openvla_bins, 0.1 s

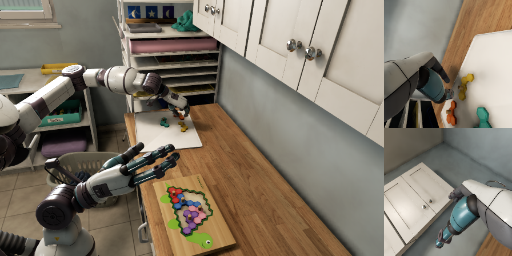R -96 54 640, 67 -52 53, 63 3 -77, 119, tips 21 -14 152, 30 130 154, 6 130 155. L -59 -77 1453, 13 51 85, -98 -8 20, 11, tips 22 -36 153, 23 -80 155, 9 -54 93. Camera 803, 5 -84 -53

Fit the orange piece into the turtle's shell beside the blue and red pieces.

128 128 128 128 128 128 255 128 128 128 128 128 128 128 128 128 127 120 146 130 114 118 23 128 128 128 128 128 128 128 128 128
